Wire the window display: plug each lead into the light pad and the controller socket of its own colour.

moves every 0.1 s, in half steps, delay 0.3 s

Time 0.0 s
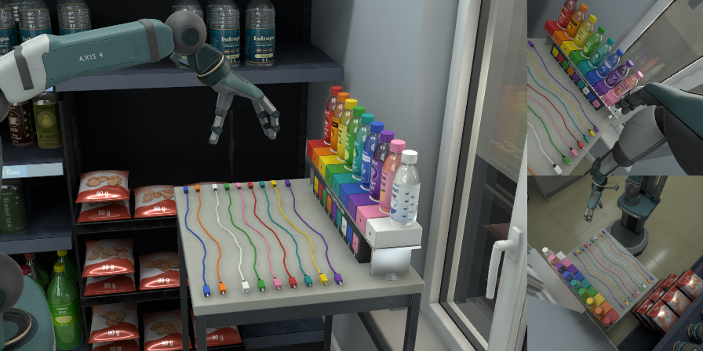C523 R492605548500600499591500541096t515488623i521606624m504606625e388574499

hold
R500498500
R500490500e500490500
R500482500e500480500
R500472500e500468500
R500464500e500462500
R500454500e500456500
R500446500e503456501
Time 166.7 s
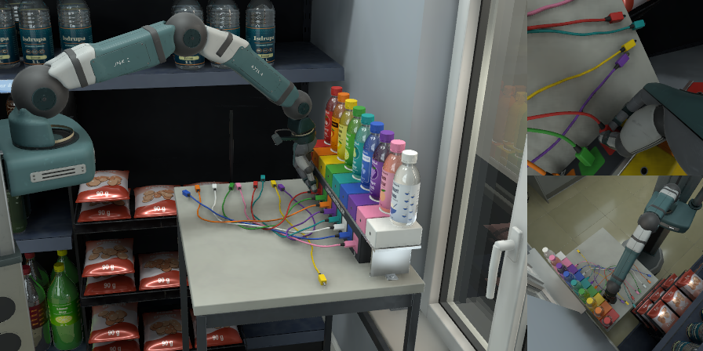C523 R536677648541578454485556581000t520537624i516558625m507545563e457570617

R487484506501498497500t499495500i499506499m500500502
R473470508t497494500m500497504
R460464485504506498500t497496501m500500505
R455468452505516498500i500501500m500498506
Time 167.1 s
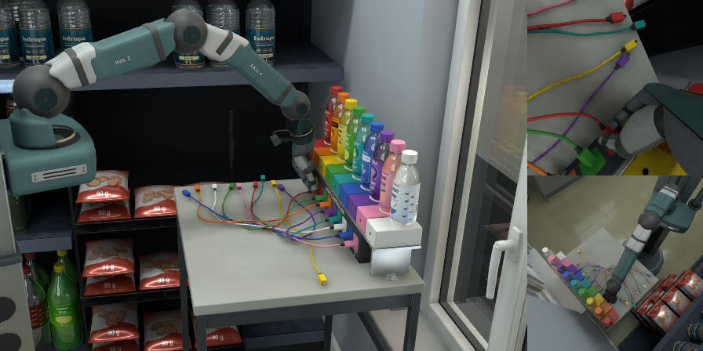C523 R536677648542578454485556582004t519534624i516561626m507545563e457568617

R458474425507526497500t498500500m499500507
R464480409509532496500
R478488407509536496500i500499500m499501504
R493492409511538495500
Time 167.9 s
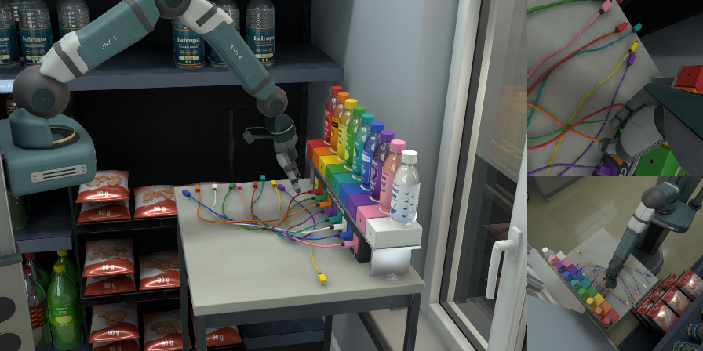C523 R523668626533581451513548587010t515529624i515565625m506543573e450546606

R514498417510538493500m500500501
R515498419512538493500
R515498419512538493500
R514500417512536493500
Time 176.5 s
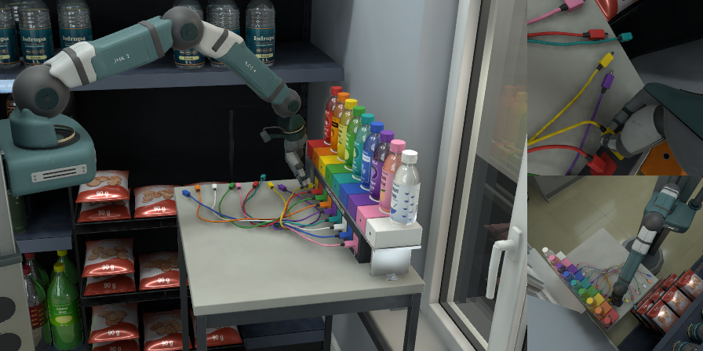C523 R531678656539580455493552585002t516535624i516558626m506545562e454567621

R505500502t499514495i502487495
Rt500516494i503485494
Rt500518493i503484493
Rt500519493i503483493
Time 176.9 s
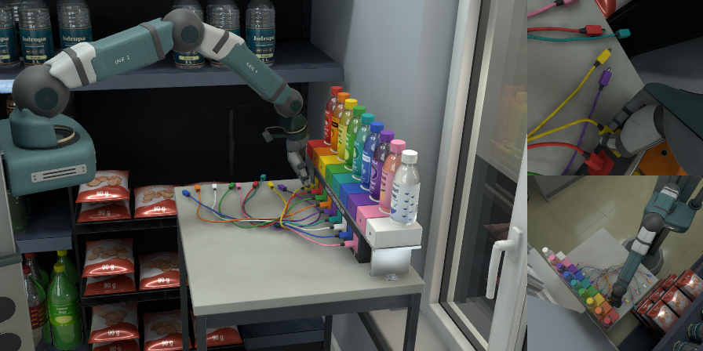C523 R532678657538580455493552585001t518535624i516558625m506545562e455568621

hold
hold
hold
hold
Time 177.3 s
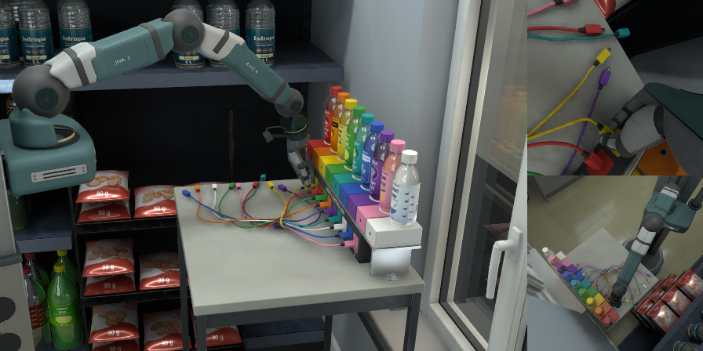C523 R532677657538580455493552585001t518536624i517558625m506545562e455568621

hold
hold
hold
hold
Rt499519493
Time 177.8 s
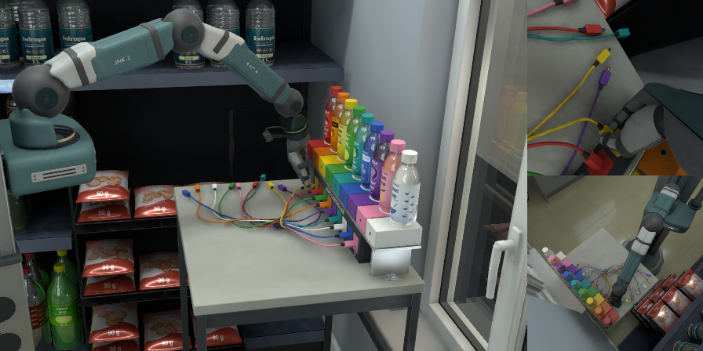C523 R532677657539580455493552585001t518536624i516557625m506545562e455568621

hold
hold
hold
hold
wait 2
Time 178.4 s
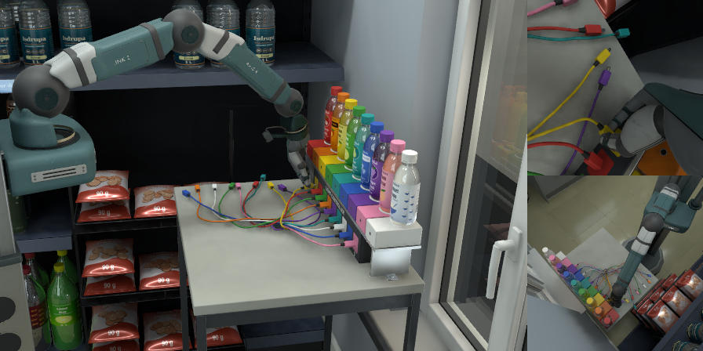C523 R532677657538580455493552585001t518536624i516558625m506545562e455568621

hold
R496500500
R490500498
hold
R496500500t499513496i502488496
Rt499508498i501492498
hold
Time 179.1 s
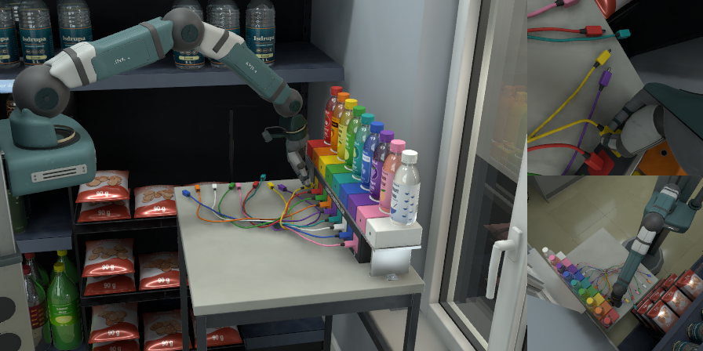C523 R532677657539580455493551585001t516536624i516558625m506545562e454567621

Rt501508497
R500500500500498500500t502508497
R501504497497488497500
R500508496496480495500
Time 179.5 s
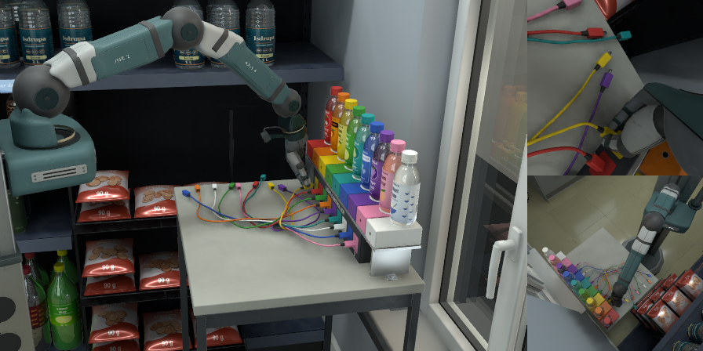C523 R531677656539580455493551585001t514535624i516559626m506545562e454567621

R500508496496482495500
R501504497498488496500
R504502500
R507500501500500500500
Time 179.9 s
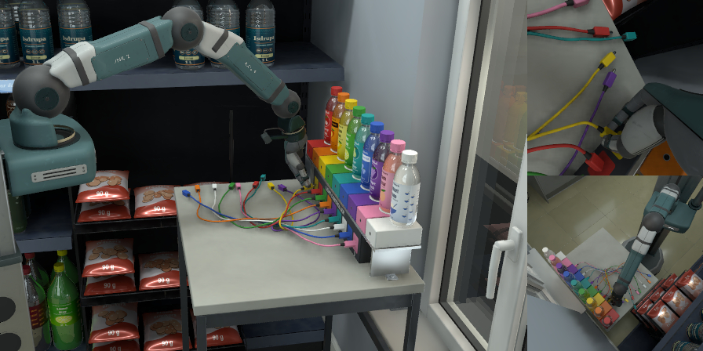C523 R531678656543579456488553584002t514535624i516558626m506545562e454567621

R510500502
R512500501t502509498i502491497
R510500502t502511497i502489496
Rt501513496i502487495
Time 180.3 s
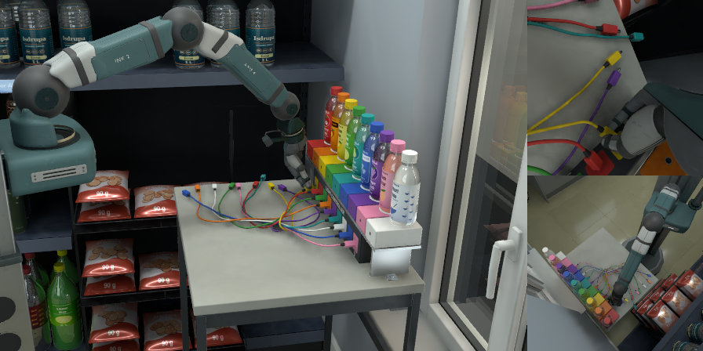C523 R532679656547578458484554583002t515535624i516558626m506545562e455567621

Rt500516494i502486494
Rt500517494i502484494
R503498501t501519493i503482493
R498498501
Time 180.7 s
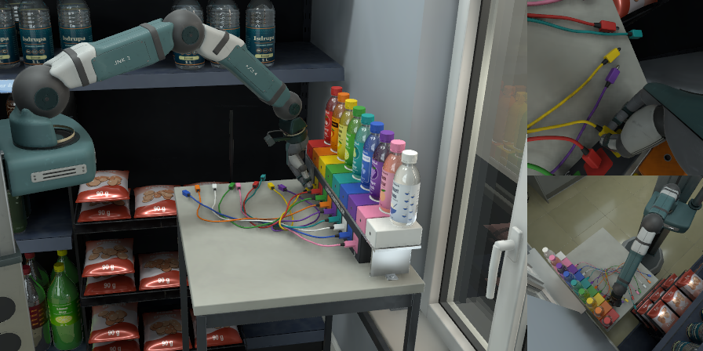C523 R533679656546578457484554583001t516535624i516558625m506545562e455569621

R493500499
R490500498
R488500499t501513496i501488495
Rt501508498i500492497
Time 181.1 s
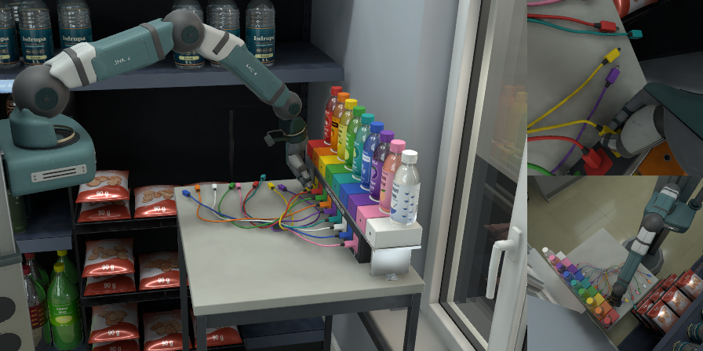C523 R533679656546578458484554583001t516536624i517558625m506545562e455568621

R496500502500498500500
R498500501
hold
R501500497
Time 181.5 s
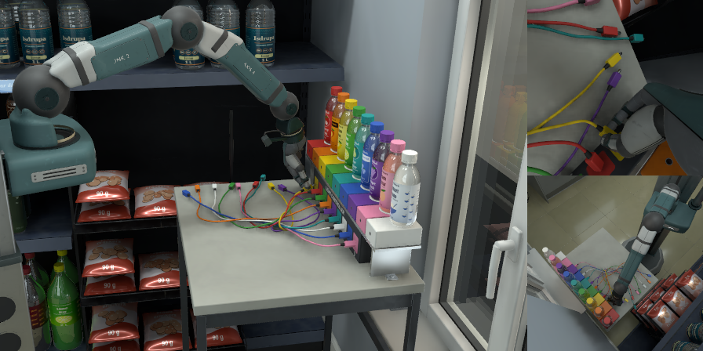C523 R531679656546578458484554583001t516535624i517558625m506545562e454567621

R503500497501496497500
R505500496500494496500
R506498499500494496500
R509500500
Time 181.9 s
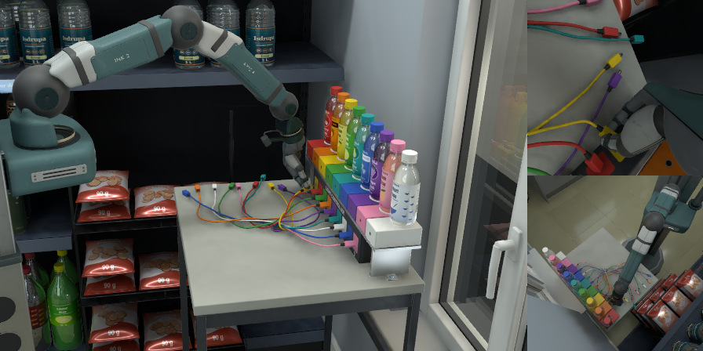C523 R531679656547578458484554582002t516535624i516558625m506545562e454567621

R510500502500500500500
R510500502
hold
Rt500511497i501490497
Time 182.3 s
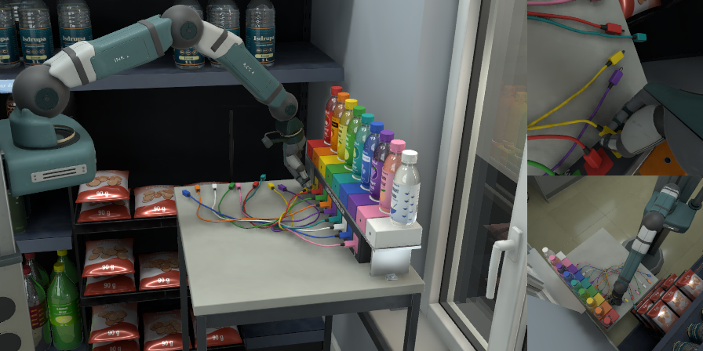C523 R532679656550576460483555582002t516535624i516558625m506545562e454566620

Rt500513496i501488496
Rt501515495i502486495
Rt501517494i503483494
R500498500t501518493i503481493
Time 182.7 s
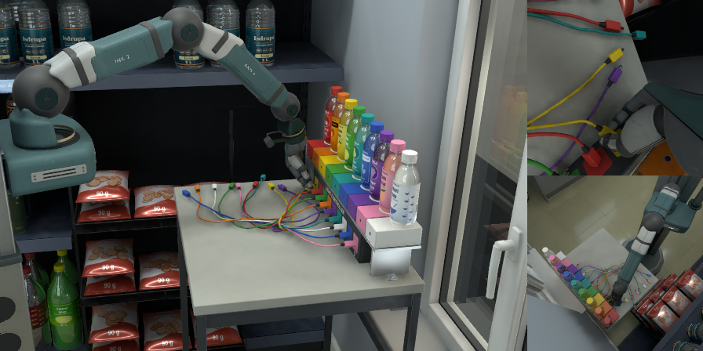C523 R533679656550577459483555582002t516535624i516558625m506545562e455567620

R495498498i503481492
R490500498
R488500499t502515495i503484494
Rt501510497i502490497
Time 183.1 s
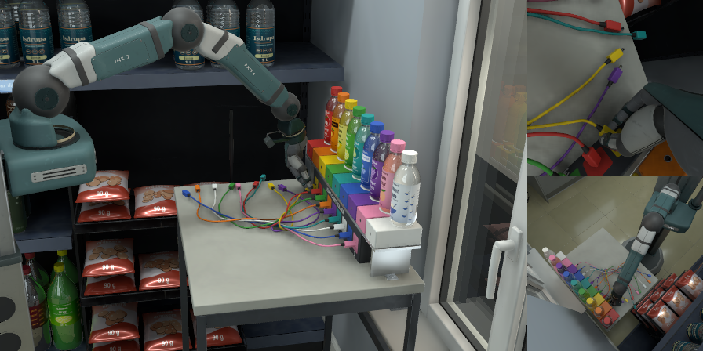C523 R533679656550577459483555582001t516536624i516558626m506545562e455567620

Rt501508498i501492498
Ri501492497
R498500501
hold
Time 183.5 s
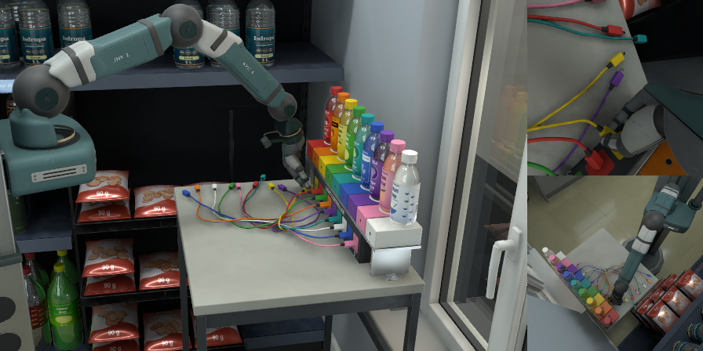C523 R531679656550577459483555582001t516536624i516558626m506545562e454566620

R500500500
hold
hold
hold
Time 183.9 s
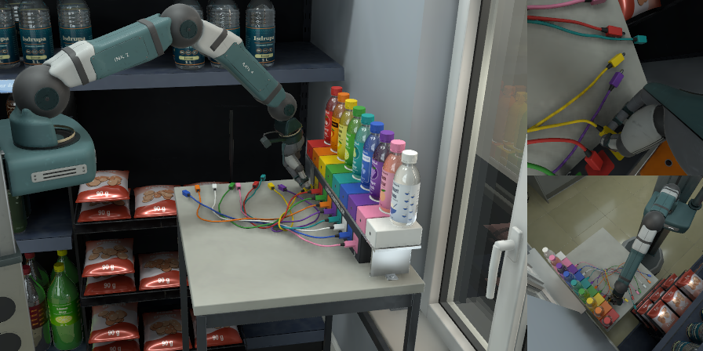C523 R531679656550577459483555582002t515535624i516558625m506545562e454565620

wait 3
R500502500
R503504501
R505504502
R510502502
R510500502
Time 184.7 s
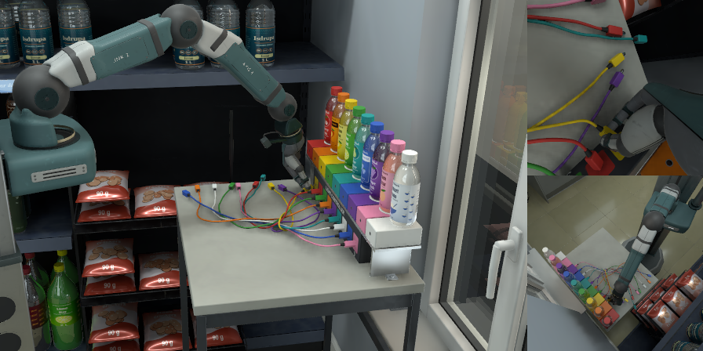C523 R531679656550577459483555582002t515535624i516558625m506545562e454566620

R510500502
Rt501511496i502491497
Rt501513495i502489496
Rt500515494i502487495
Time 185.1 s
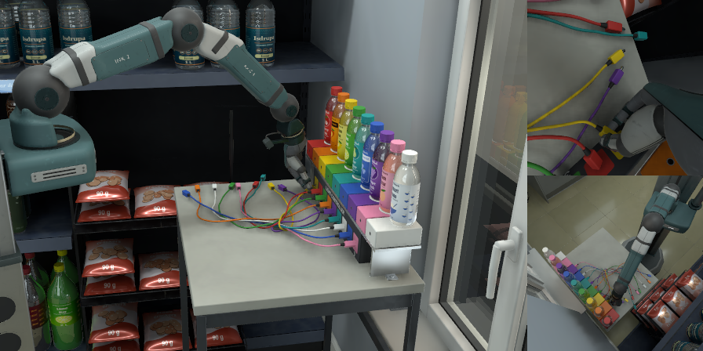C523 R533679656550577459483555582002t516535624i516558625m506545562e455567621

R503500501t500516494i502485494
Rt501519493i503482493
R496500500
R486498498
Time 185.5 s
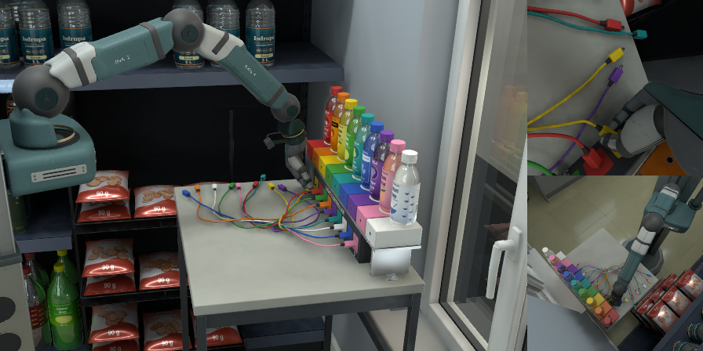C523 R533679656550577459483555582001t517536624i516558625m506545562e455568621

R486500498t501517494i502484494
Rt500511496i500489496
Rt500507498i500492498
R500500500
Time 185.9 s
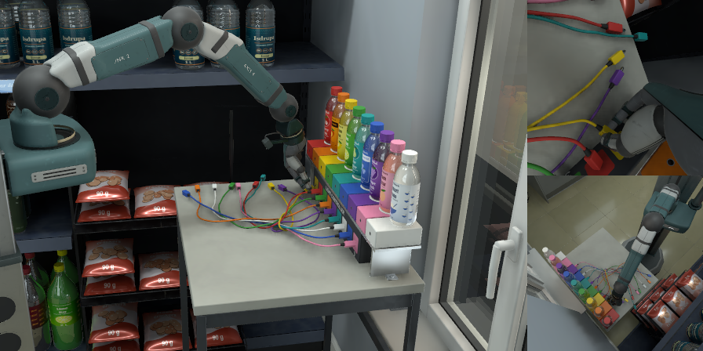C523 R532679656550577459483555582001t516536624i517558625m506545562e454567621

hold
hold
hold
hold
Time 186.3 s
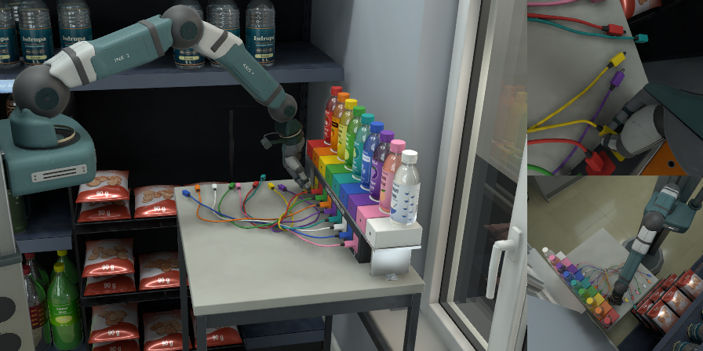C523 R531679656550577459483555582002t516535624i516559626m506545562e454566621

hold
R478496494500498500500
R456490489t501507498i501494498
R446484478502504499500t500506498i500495498m500500501
R451484469506512499500i500494498
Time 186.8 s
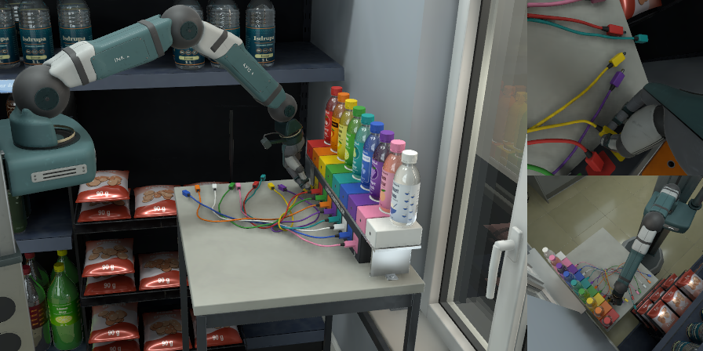C523 R531679656550577459483555582002t516535624i516559626m506545562e454566621

R461484461506518499500t501507498i501493498
R468484457508522499500
R475482452511526500500t501508498i502491497
R475482448511530500500t500509498i501490497
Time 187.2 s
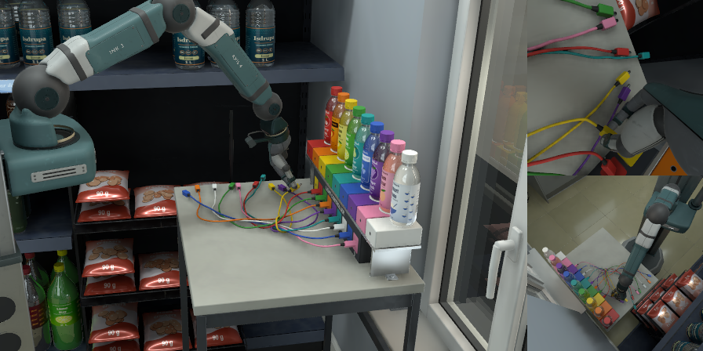C523 R521677651549577459487553584002t516535624i516559626m506545563e450557619

R476480441513534499500
R475480439513538499500i501491497m500500499
R477478438514538498500
R479480437514538498500
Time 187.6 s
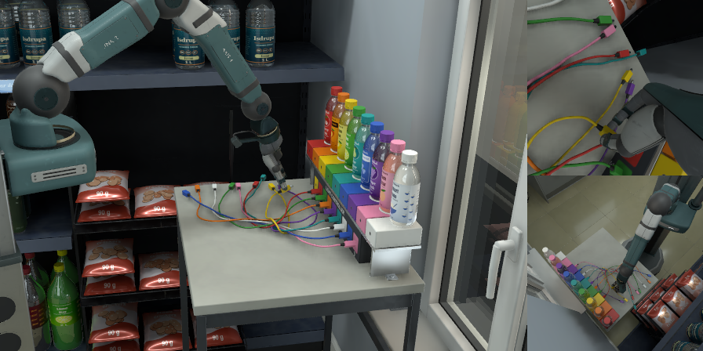C523 R515673641541580456504546589001t516535624i516559626m506545563e448548614

R481480436514538498500t500507497i501492497
R481480436514538498500t500505498i501495498m500500501
R481480438514538498500t500503499i501496499m500499503
R481480438514536498500m500499504
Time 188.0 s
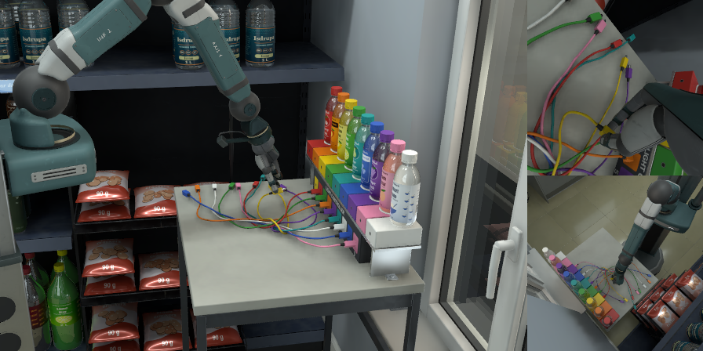C523 R510669628531584456528536589001t516535624i516559626m506545562e444540607

R481482438514536498500m500499504
R481482438514536498500i500496499
R481482438516538497500
R481484438515538495500
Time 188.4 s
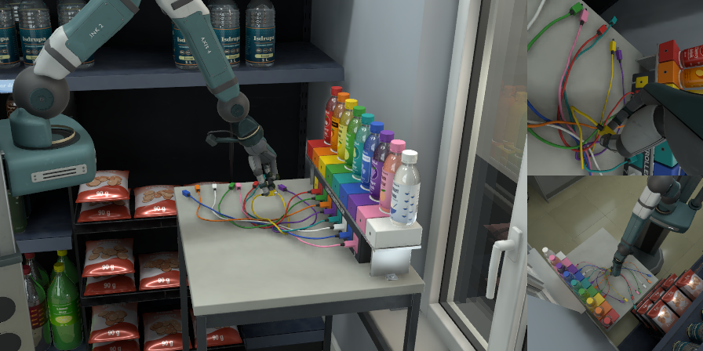C523 R506665618522588458549528583002t516535624i516559626m506544565e441534600

R481486438515536495500
R481486438514536496500
R481490438514536496500
R480492439515536495500
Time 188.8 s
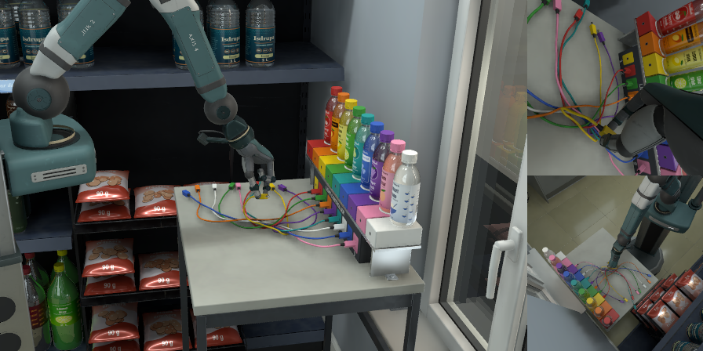C523 R501662606513592464570517570002t516535624i516559626m506544567e438529593

R480496439515536495500
R481500443514534496500
R481508443511532495500
R480518445511528495500
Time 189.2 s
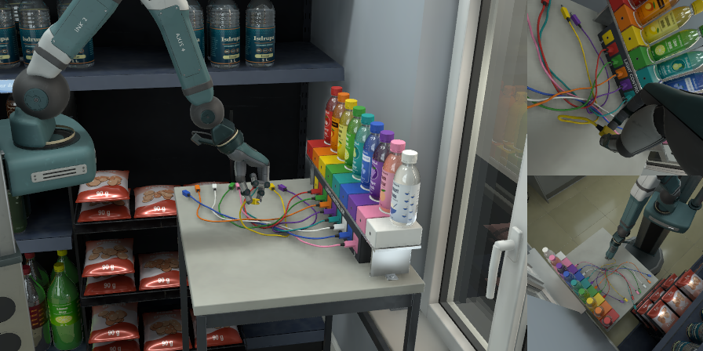C523 R497660595508595471586508551002t516534624i516559626m506544567e435526587

R479544448507524497500
R482566455504518498500
R485570465500510500500
R489562476500506500500
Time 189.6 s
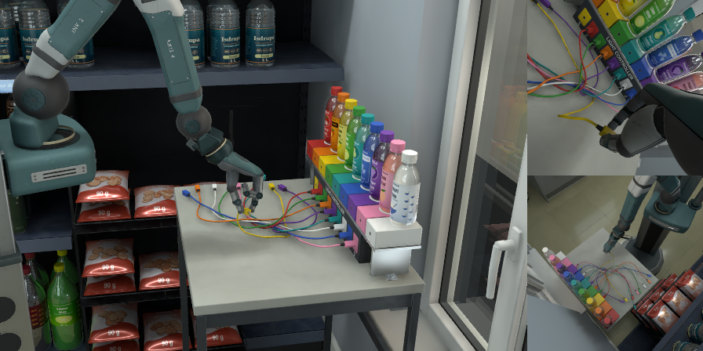C523 R493662583505598480596501529002t516534624i516559626m506544567e435526582

R493548484499504498500
R495540489
R498536495500502500500
R499532498t500503499i501497499m500500501
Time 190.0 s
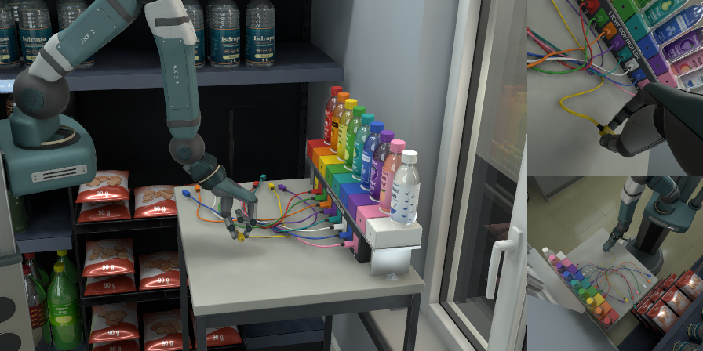C523 R490676577504598481598500522002t516534624i516559626m506544567e446535578

R500520500t500501500i500499500m500500501
R500508500t500499500i500501500m500500499
Rt500497500i499503500m500500499
Rt500495500i499505500
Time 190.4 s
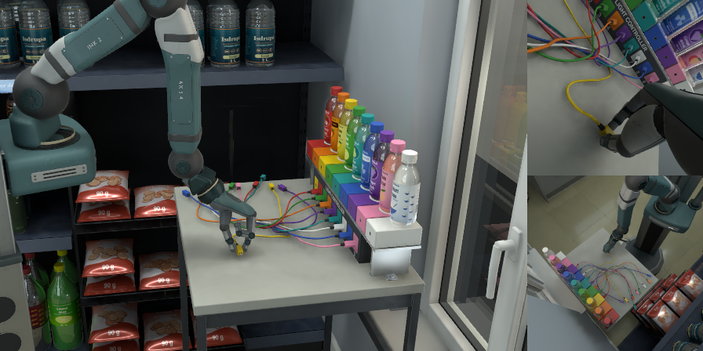C523 R489683576504598481598500520002t516534624i516559626m506544568e452542577

hold
hold
hold
hold
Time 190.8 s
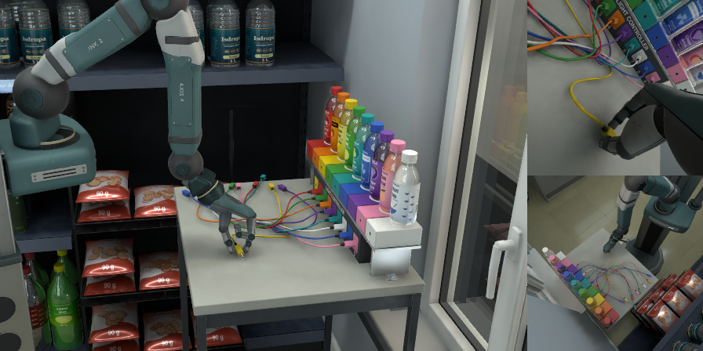C523 R489683576504598481598500520008t515531625i515563626m506544567e452543577

hold
R500498500
R500488500
R500476500
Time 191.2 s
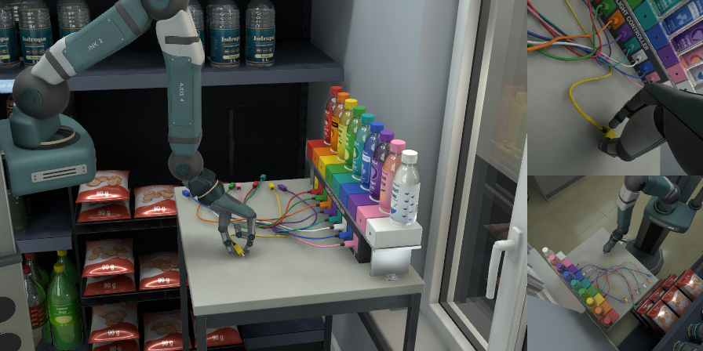C523 R489683576504598481598500520010t515529625i515564626m506544567e452543577

R500464500m500500501
R500460500m500500502
R500468500
R500480500m500500502
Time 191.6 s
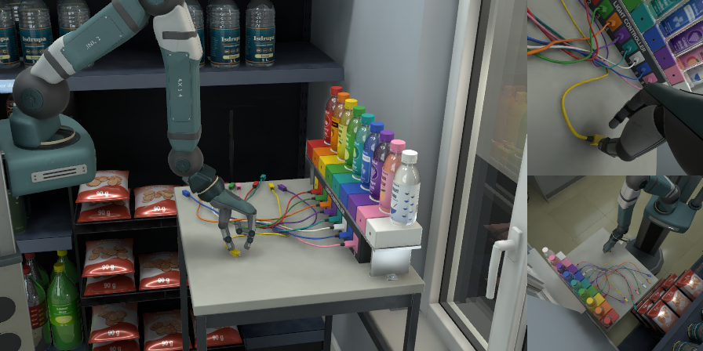C523 R489680576504598481598500520010t515529625i515564626m506544567e451541577

Rm500500502
Rm500500502
Rm500500502
Rm500500502
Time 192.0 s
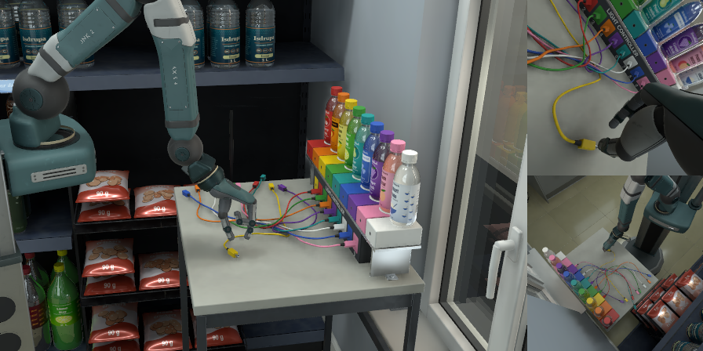C523 R489674576504598481598500520010t515529625i515565626m507543569e446535577

R500498500m500500502
R496496502495494498500m500500502
R492494501492488497500m500500502
R490496502487482495500m500500502
R493498503482476495500
R493500503480474494500
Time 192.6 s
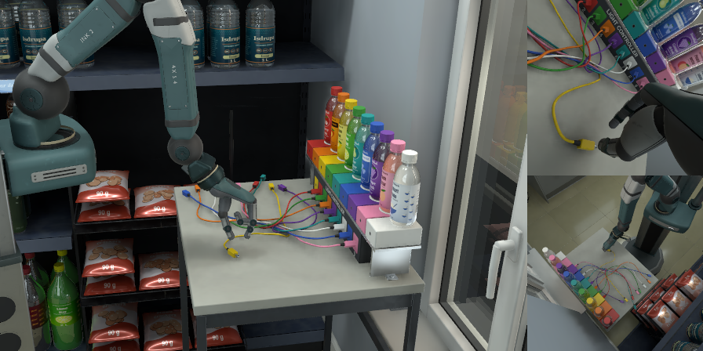C523 R489674576505598480598500522010t515529625i515565626m507543572e445535577

R493500503479474492500
R493502503479474492500
R493502503477472493500
R491506504479474492500
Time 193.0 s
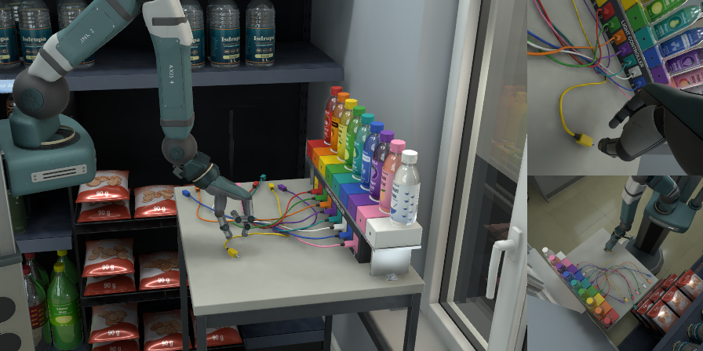C523 R488673576512595470593500536010t515529625i515565626m507543574e445535578

R489508505482478493500
R486514504485484496500
R486518502489488496500
R489514500495494498500
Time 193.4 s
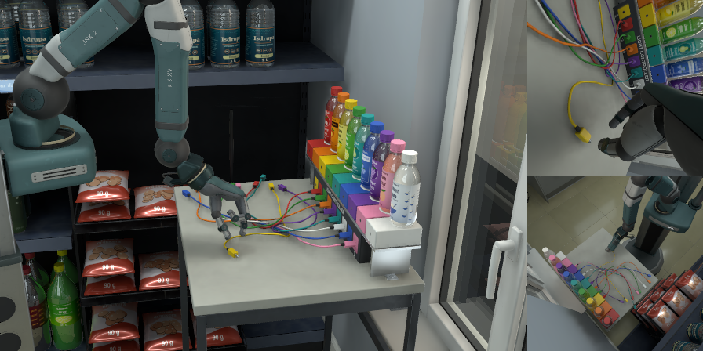C523 R487673576524588459585501553010t515529625i515565626m507543574e447537580

hold
hold
hold
R501520502
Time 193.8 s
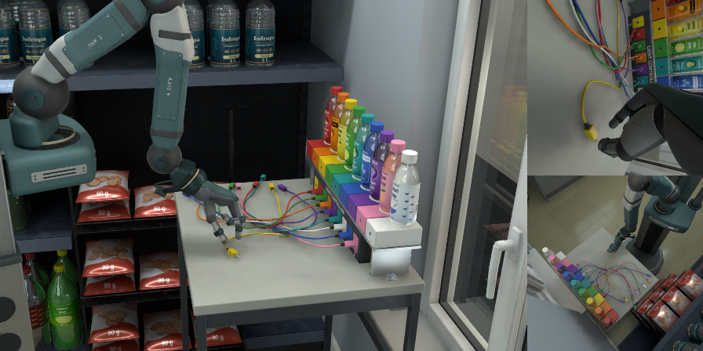C523 R484676577531584455580504560010t515529625i515565626m507543574e451541580

R499536503499498498500
R499542503
R499536503
R498522501
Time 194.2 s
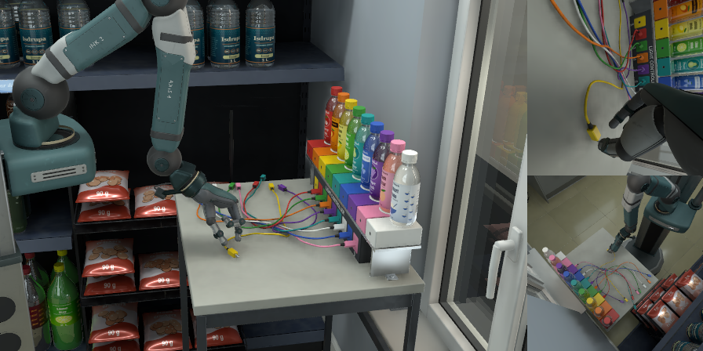C523 R484679577531584455580504560010t515529625i515565626m507543574e452542580

R498508501
Rt500506500i501493500
hold
Ri501493500
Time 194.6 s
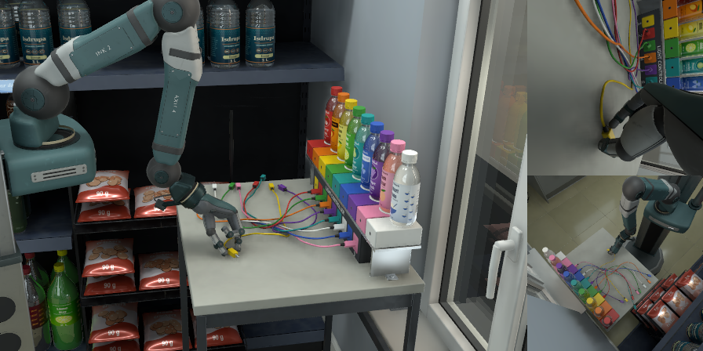C523 R484684577532583455579503561010t515529625i515565626m507543574e457550581

Rt500505500i501491499
Rt500505500i501491499
Rt500501500i501493499
Rt500508497i502488496m500500499
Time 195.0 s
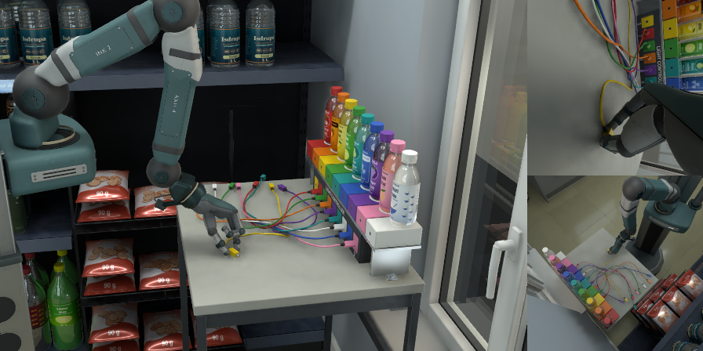C523 R484684577532583455579503561003t515534625i515561627m507543574e457550581

Rt501515494i503482493m500500497
R500500500499498503500t502521491i504478490
R504480505497494503500t502520492m500500497
R511456510493490505500t502521492i503478491m500500497
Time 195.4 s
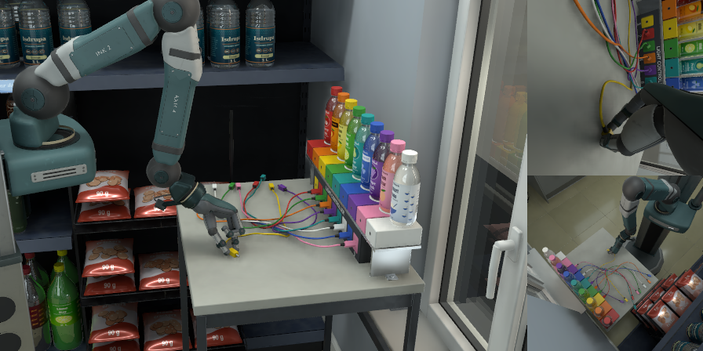C523 R484684577532583455579503561001t515534625i516558627m507543574e457550581

R518432525490482507500t503517494i500481492m500500497
R519420538486474508500t505511497i496487495m500500497
R515428553484468509500t507508498i493489496m500500497
R510444563484466509500t508509498m500500497
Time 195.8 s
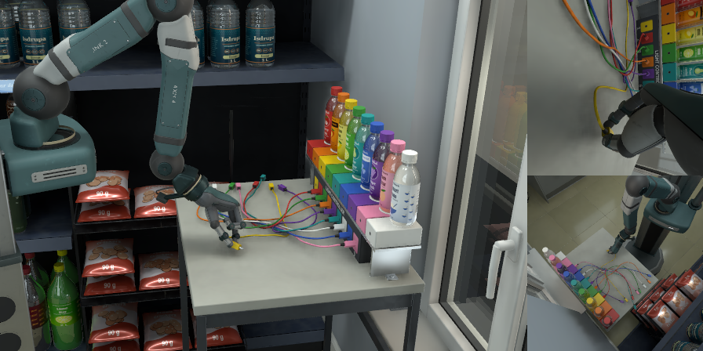C523 R486679579532582454576507565000t512537623i524556626m507543570e454545582

R507458571484464509500i500489496m500500497
R506464574484464509500m500500497
R504468573485464506500t501511497m500501498
R503472575485464506500t501513496i502488496
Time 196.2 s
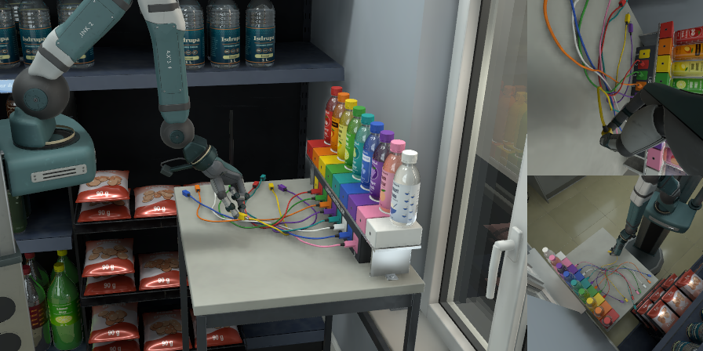C523 R489665589538579452559519579001t517535625i516557626m507543566e440530587

R503474577485464506500t500511497i501489497m500501499
R504476579485462506500m500501499
R505480581485462505500
R511484585486462504500t500511496i502487495
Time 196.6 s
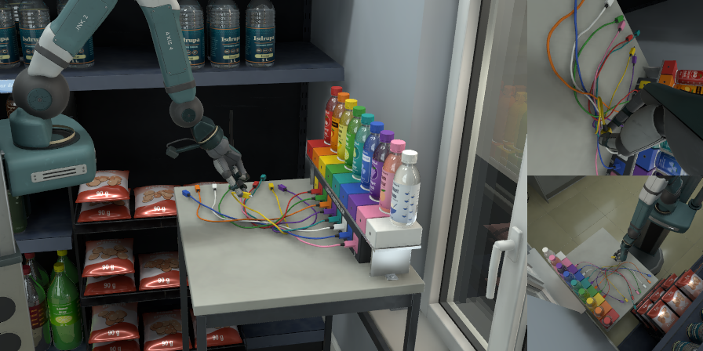C523 R490659602545576454539529587001t518535625i516558626m507544564e432525593

R522494589486464504500t500513496i502485495
R531504596485464505500t501515495i503483494
R544522594486468504500t501517494i503482493
R554536592488472503500t501519493i504480492
